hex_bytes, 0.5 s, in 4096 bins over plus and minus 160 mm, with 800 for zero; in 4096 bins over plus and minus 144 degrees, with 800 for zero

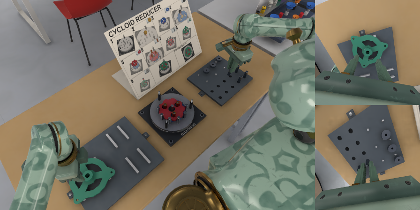R 300 676 637, 0 100 0, -44 0 90, 11. L -246 637 198, -1 100 0, -20 -1 98, 50. Base. Camera 754, -2 83 56, 100 2 0

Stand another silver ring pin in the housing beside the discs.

D6274166A806800801EDF8008008008008008008B6800800800
